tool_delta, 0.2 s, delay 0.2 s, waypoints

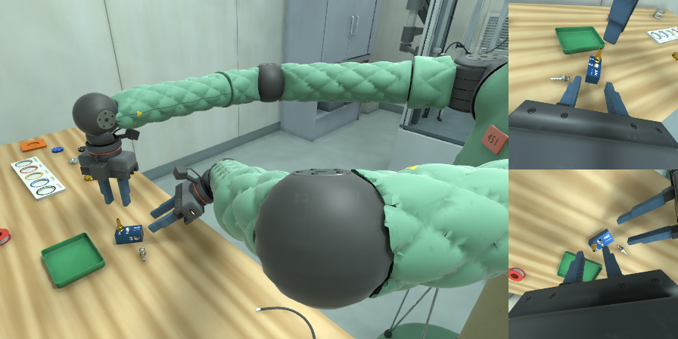R -318 437 620, 0 100 0, 99 0 -17, 33. L -237 497 618, -85 50 -16, -18 1 98, 44. Camera 1368, 0 50 87, 100 -1 0

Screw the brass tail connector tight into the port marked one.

R525500475500500499500 L505499464501500499500
